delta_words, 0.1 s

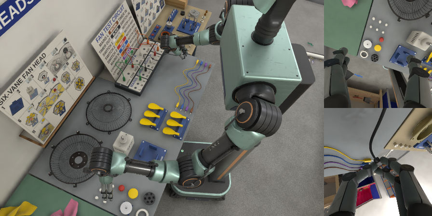R 210 1190 1139, 60 72 36, -15 -34 93, 0, tips 0 -9 144, 12 12 148, -12 -2 142. L -161 991 250, 0 100 0, 5 0 100, 126, tips 0 75 145, 12 -74 147, -12 -74 147. Base. Camera 2070, 4 86 51, 100 -5 0

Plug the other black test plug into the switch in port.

R left 36 up 35 near 14 cw 7 tipleft 15t500522487i500473486m500490494 L right 0 B500500500
